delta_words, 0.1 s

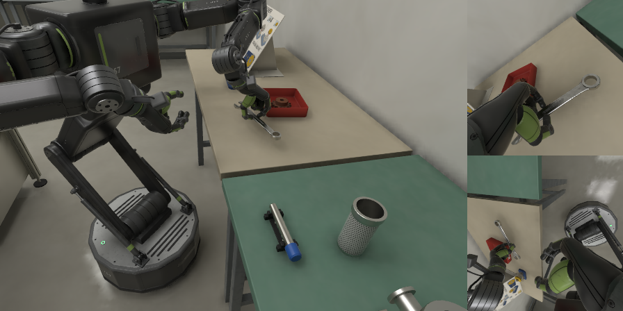R -117 311 594, 41 4 91, 10 99 -8, 36, tips 15 21 124, 24 72 125, 6 72 125, -10 40 66, -22 39 60. L 88 431 750, -2 100 -1, -88 -2 -48, 7, tips 18 -31 107, 18 -61 108, 7 -45 64, -10 -42 57, -21 -41 52. Base. Camera 1325, 3 61 79, 100 -4 0

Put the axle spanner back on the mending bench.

R right 0 tipaway 0 close 1t500500500i500500500m500500500r500500500l501500500 L right 1 up 35 tipaway 0 close 7t499498499i501504498m500500501r500500500l500500500 B500500500
